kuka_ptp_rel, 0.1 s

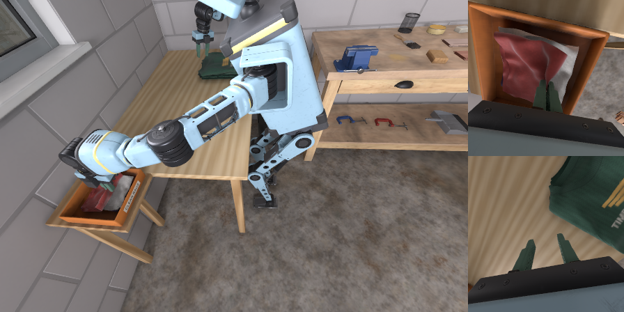R joints 138 74 -104 134 -92 84 104, 407 -317 996, 23 0 -97, -69 -70 -17, 44. L joints 109 52 -92 56 -90 74 -86, 618 508 868, 13 1 -99, -99 1 -13, 4. Torso joints 415. Base. Camera 55 823 1481, 13 -62 -77, -99 -11 -8

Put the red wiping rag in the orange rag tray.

L: PTP_REL {A1 -0.26, A2 0.65, A3 -0.08, A4 1.18, A5 -0.16, A6 -0.33, A7 0.57}
L: GRIP(0.6)
